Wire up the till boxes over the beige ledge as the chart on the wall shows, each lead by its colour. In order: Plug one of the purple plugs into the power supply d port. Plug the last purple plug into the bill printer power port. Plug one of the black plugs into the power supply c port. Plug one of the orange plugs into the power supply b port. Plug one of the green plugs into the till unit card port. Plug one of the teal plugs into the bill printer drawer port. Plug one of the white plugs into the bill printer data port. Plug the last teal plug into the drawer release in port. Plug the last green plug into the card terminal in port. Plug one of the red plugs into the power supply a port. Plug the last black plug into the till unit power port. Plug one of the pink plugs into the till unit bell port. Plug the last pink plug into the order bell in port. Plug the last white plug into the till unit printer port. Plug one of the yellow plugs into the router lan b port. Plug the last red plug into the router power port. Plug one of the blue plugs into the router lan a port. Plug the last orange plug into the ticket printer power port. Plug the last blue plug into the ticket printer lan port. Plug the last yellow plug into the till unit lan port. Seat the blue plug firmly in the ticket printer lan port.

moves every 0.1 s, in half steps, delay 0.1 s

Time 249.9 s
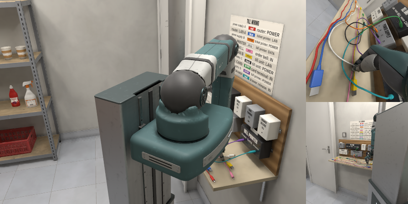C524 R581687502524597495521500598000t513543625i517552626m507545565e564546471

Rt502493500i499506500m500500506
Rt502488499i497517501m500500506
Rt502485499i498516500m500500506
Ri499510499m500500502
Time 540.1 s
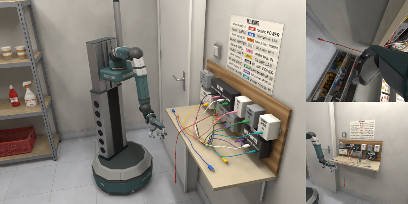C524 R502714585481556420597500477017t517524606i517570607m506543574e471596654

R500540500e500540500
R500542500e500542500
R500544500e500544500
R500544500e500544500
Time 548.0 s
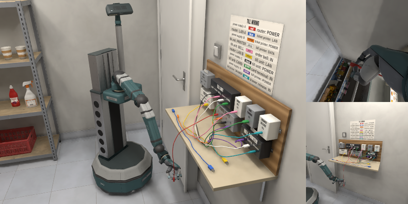C524 R527780570489553416599495484000t518535606i519555608m506544563e476677658

R441456526521520478500
R445450524520520476500
R450446525520522476500
R455440527522520475500
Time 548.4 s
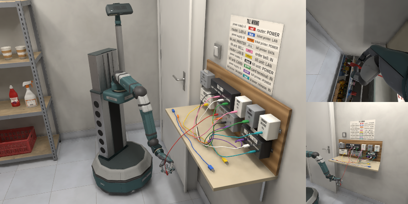C524 R515771576488566426593482469000t518535606i519555608m506545563e474659654

R462432528522520475500
R466428526520520476500
R470422526520520476500
R475418527521520478500
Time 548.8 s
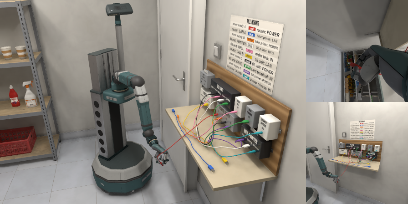C524 R507758583491578438583472452000t518535606i519555608m506545563e471640654

R477416528521520478500
R480414529520520476500
R480414529520520476500
R480416529520520476500
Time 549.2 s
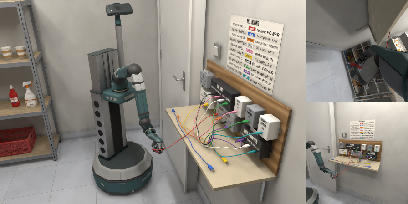C524 R503740589498588452570467436000t518535606i519555608m506545563e467620659

R480414529520522476500
R480414529520522476500
R485414531521520478500
R490414533521520478500
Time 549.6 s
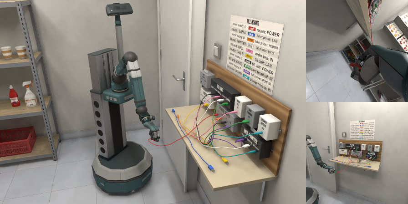C524 R499719597509594466550466420000t518535606i519555608m506545563e458598672

R494414536523520477500
R499412538523520479500
R507410541524518481500
R513410544524518481500
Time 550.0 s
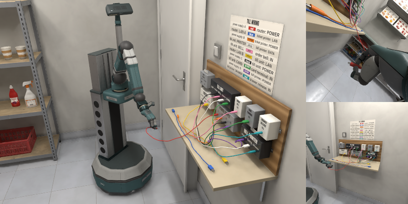C524 R498703605520596478534472410000t518535606i519555608m506545563e453587683

R521412548527516482500
R526414548528516483500
R533414549528516485500
R540418550528514485500
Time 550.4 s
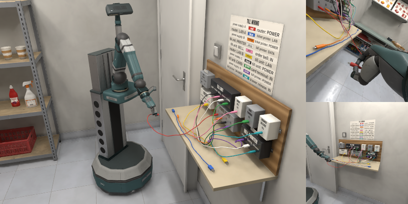C524 R502684615531595493519487403000t518535606i519555608m506545563e446577700

R552428549527512488500
R568442549528510490500
R583460544527508492500
R594478539526504495500
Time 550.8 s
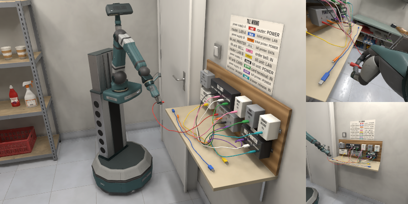C524 R513668627540591509509506401000t518535606i519555608m506545563e442573711

R603494535523502497500
R606504532521502497500
R606510532520500500500
R607514529518500501500
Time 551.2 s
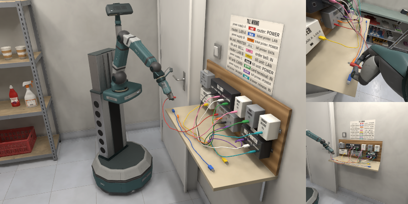C524 R536666635543587526506525403000t518535606i519555608m506545563e454577705

R605520525513498501500
R602526523509498500500
R593530518506494499500
R583532514502492499500t501515492i503485489
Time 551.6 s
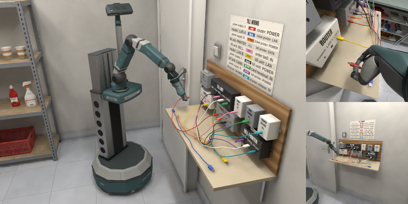C524 R556669640541585534507534406000t518535606i519555608m506545563e465583700

R564522511499492498500
R546510510499494498500
R525500507
hold
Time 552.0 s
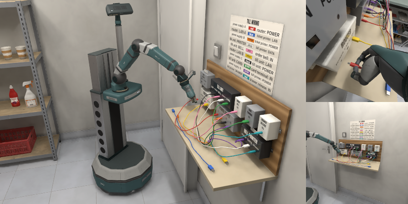C524 R570674643539584537512535407000t518535606i519555608m506545563e475589697

hold
hold
hold
hold
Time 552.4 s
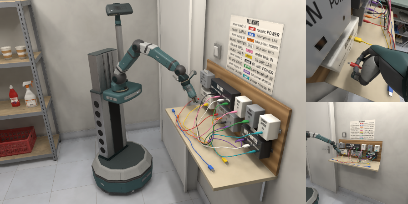C524 R571674643540584537513535407000t517535606i520555608m506545563e475590697

hold
R507500501502504499500
R512500503504506498500
R512500503504504500500
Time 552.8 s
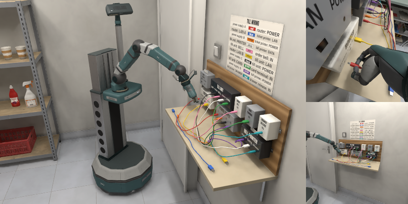C524 R572674643541584537511536407000t517535606i520555608m506545563e475590697

R510500502
R510500502
R507500501
R504500500
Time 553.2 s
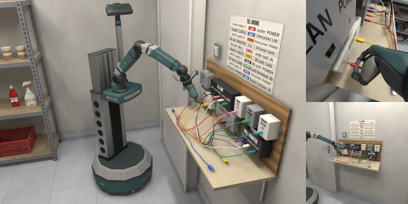C524 R574674644541583538510537408000t517535606i520555608m506545563e477591697

R504498500499500498500
R504498500498502496500
R503496501498502495500
R503494501497502493500
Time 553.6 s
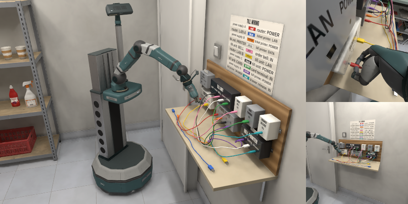C524 R575674644543582537510536407000t516535606i520555608m506545563e477591697

R502494499497502493500
R502494499498502495500
R503496501
Rt504515492i502485490
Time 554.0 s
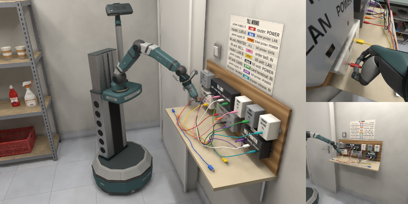C524 R575673644546581535510535407000t516535606i520555608m506545563e476590697

hold
hold
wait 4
R503498501500500500500t505520488i503481486
R504498500t506521487i504480485
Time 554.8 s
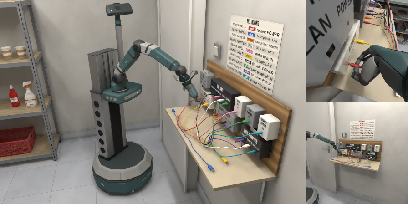C524 R575673644546581535510535407000t516535606i520555608m506545563e476590698

R507498501
R510498502
R510498502
R512498501
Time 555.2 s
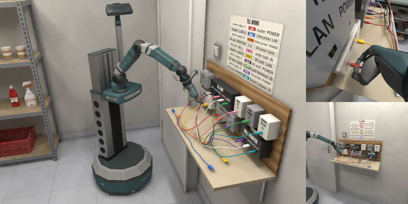C524 R576673644546581535510535407000t516535606i519555608m506545563e476590697

R514498502
R516498502500500500500
R514498502
R513496501
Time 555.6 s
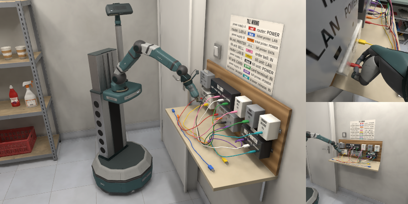C524 R577673644546581536510535407000t516535606i519555608m506545563e477591697

R516498502
R519498503499498498500t505521487i505480486
R521498502
R523498503
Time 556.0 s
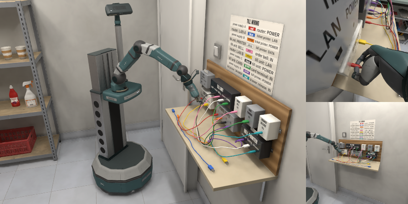C524 R578673644547581536510535407000t514535606i519555608m506545563e478592697

R521498504
hold
hold
R504500500500500500500
R495500498
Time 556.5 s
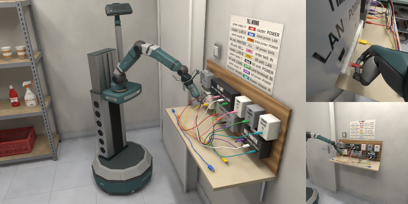C524 R578673645547581536510536407000t513536605i519556608m506545563e478592697

R495500498
R497498499
R498498501500500500500
R497498499
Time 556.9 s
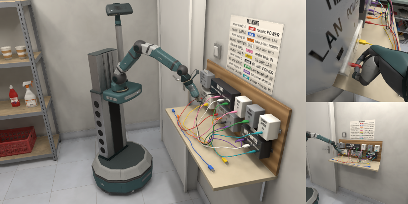C524 R578673644547581536509536407000t514536606i519555608m506545563e477591697

R500500500 B500500500
hold
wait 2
Rt504518489i504482488
Rt502508496i502492496
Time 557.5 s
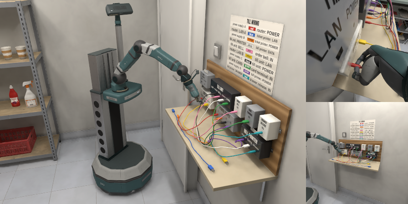C524 R578673644547581536509536407000t515536606i519555608m506545563e477591697

Rt500499500i500501500
Rt500497501i499502500
R501500502t500495501i499504500
Rt501490500i498511499m500499504
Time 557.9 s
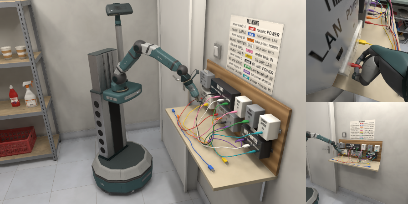C524 R578673644547581536509535407003t514534606i518558609m506545563e477591697

Rt502492500i498512499m500499507
Rt503497500i499507499m500498507
Rt502501500i500501499m500500506
Ri500498500m500500504
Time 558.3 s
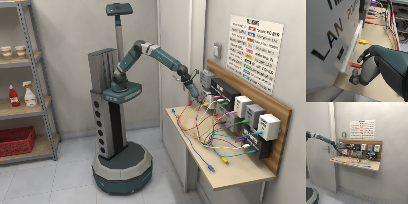C524 R578673645547581536510536407015t516526606i517569608m506543570e477591697

Rm500501503
R492488492
R483474486500502500500
R476468485495496502500
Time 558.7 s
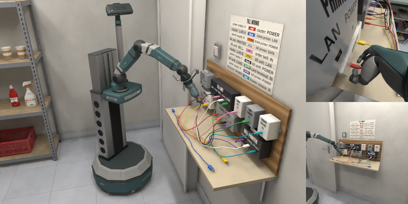C524 R577672644547581535509535407013t517527606i517567608m506544574e477591697

R475472489488486503500
R477480493484478503500
R476486495482476504500
R475490498481474506500
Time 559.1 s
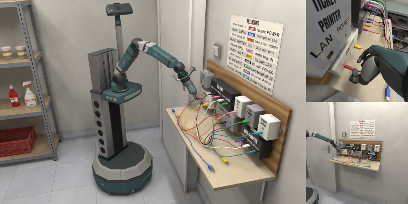C524 R571666641542585533519527406013t517527606i517567608m506544574e472587699

R475490498481474506500
R475490498481474506500
R473490499479474507500
R473490499479474507500
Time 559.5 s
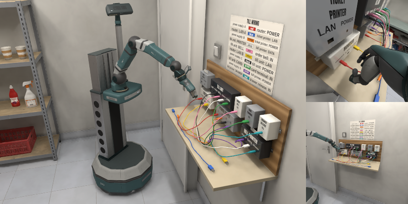C524 R566664641532591527537514408013t517527606i517567608m506544574e468584700

R475490498479476507500
R476490500479476507500
R478490499479476507500
R480492500479476507500
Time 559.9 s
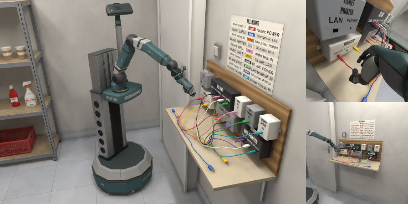C524 R560663640523596517553502415013t517527606i517567608m506544574e464581703

R484494498479476507500
R491496500487484506500
R496498500495494502500
hold
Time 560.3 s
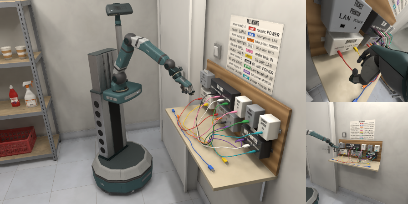C524 R557662640517598508564495424013t517527606i517567608m506544574e461580704

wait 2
Rt501499503i500502504
Rt501491512i498512513
Rt503476517i498527516
Rt499470514i499530511
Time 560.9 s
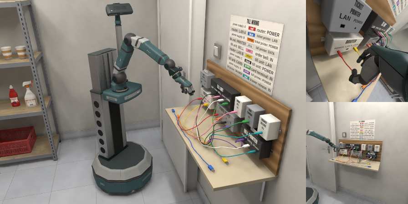C524 R557661639517598508565495424018t518525611i516571614m506544574e461579704

Rt500472505i500524502
Rt497484500
Rt497491498i500505499
Rt498496499
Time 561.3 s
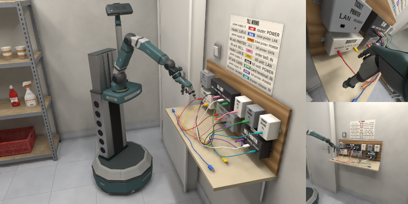C524 R557661639517598508564495424067t517492624i515604624m506544574e461579704

hold
R498500501t500506501i500496501
R479500496496498502500t500512502i500488502
R453500492491496504500t500514501i500488501
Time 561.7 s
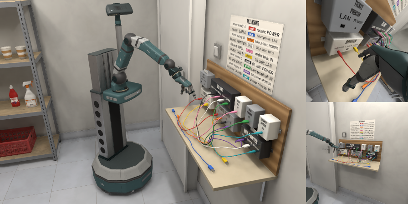C524 R557662640517598508564495424070t515489623i515605624m506544574e461579705

R444504492485488506500t499512500i500486500
R453506497480482509500t500510500i500488500
R464510498476478511500t500512500i500487500
R472510501476476511500t500513500i500487500
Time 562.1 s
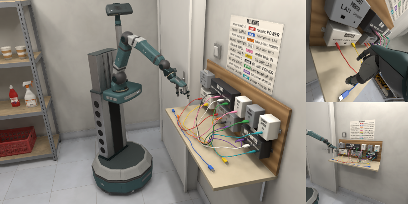C524 R546662638512599496572489432043t515507625i515585625m506544574e454576708

R479510503477476512500t500510500i500488500
R485510505479476512500t500509500i500488500
R486510504478476510500t500508500i500495500
R487510506476476511500t500509500i500495500
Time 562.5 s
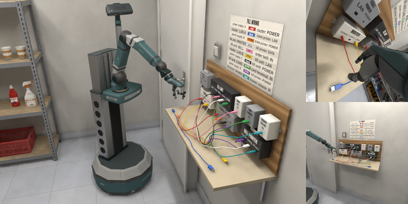C524 R541664638506598483583485446024t515518625i515572625m506544574e452575709

R485510506476476511500t501505499i501492499
R485512506477478512500t500502500i500498500
R487512506477478512500t501509498i501491498
R487512506476478511500t499501500i499502500
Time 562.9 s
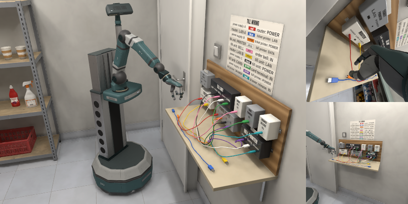C524 R538667638503594466592484465013t516526624i516565625m506544574e450575711

R485512506476478511500
R485512505477478512500t499497501i499504501
R486514504477478512500
R486518504474480511500
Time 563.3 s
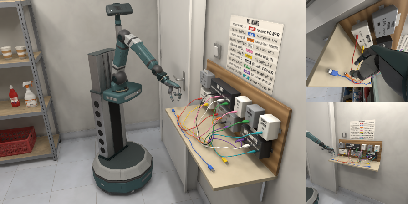C524 R535669639503587450598488483012t515528624i515566625m506544574e449574712

R487520506474480511500
R487524506474480511500
R491536504477482512500
R493548503481484511500
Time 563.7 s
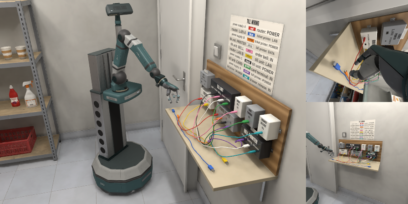C524 R533673640505576435600494501013t515527625i515566625m506544574e449574712

R496536502487490506500
R498514501495496502500
hold
R500500500
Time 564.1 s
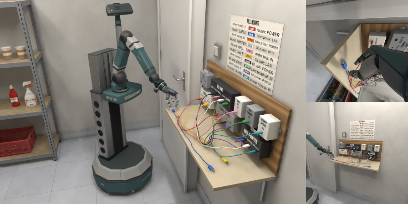C524 R532679640506569428600500509013t515527625i515566625m506544574e453576710

hold
R502514499
R503530497
R503536497
